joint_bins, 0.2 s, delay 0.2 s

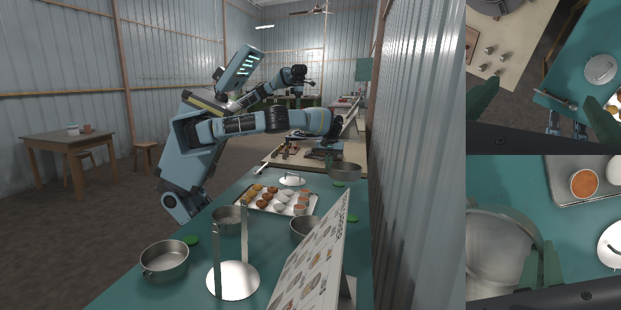R joints 128 12 -110 61 110 -81 149, 623 -99 140, 0 0 -100, -97 24 0, 4. L joints 148 47 -92 87 -69 112 -137, 498 306 371, 0 0 -100, 0 -100 0, 110. Torso joints 414. Base. Camera 409 -1266 534, -19 94 -28, 98 18 -3

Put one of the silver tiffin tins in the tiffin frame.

128 128 128 128 128 128 128 0 128 127 128 128 128 128 128 255 128 128 128 123
